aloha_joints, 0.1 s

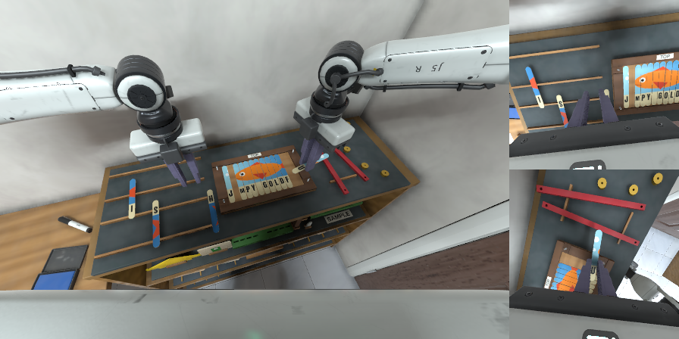R joints 105 32 -114 100 -80 73 -56, 462 -144 73, 0 0 -100, -87 -49 0, 14. L joints 92 43 -96 114 89 -85 88, 410 165 75, 1 0 -100, 30 -95 0, 24. Torso joints 321. Base. Head 0 54. Camera 143 0 488, 58 0 -81, 0 -100 0
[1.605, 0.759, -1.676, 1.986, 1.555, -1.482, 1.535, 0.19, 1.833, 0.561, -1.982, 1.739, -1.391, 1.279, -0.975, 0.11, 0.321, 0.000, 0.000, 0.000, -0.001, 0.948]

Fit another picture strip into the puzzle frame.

[1.598, 0.911, -1.675, 2.060, 1.547, -1.489, 1.463, 0.19, 1.798, 0.429, -1.929, 1.722, -1.402, 1.289, -1.214, 0.00, 0.321, 0.000, 0.000, 0.000, -0.003, 0.946]
